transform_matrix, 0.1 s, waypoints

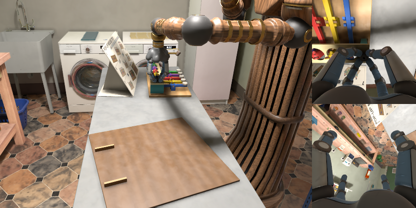R 774 -205 614, 57 3 -82, -1 100 3, 195, tips 0 -110 179, 109 0 179, 0 109 179, -109 0 179. L 561 -145 109, 0 0 -100, -57 82 0, 22, tips 0 21 177, 21 0 176, -1 -21 176, -21 0 176. Base. Camera 897 1077 611, -23 -85 -46, -97 25 3
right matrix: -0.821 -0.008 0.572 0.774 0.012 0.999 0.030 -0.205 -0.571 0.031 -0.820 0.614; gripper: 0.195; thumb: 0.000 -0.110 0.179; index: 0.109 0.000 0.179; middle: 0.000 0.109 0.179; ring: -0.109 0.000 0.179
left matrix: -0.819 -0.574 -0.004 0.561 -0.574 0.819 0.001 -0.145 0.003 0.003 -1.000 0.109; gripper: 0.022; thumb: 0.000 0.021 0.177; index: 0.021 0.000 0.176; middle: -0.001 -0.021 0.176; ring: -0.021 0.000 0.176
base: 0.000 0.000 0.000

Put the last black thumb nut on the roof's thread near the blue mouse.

right matrix: -0.827 -0.008 0.562 0.774 0.008 1.000 0.026 -0.205 -0.562 0.026 -0.827 0.614
left matrix: -0.824 -0.567 0.005 0.561 -0.567 0.824 0.003 -0.145 -0.005 -0.001 -1.000 0.108; gripper: 0.013; thumb: 0.000 0.019 0.176; index: 0.017 0.000 0.175; middle: -0.001 -0.017 0.175; ring: -0.018 0.000 0.175
base: 0.000 0.000 -0.001
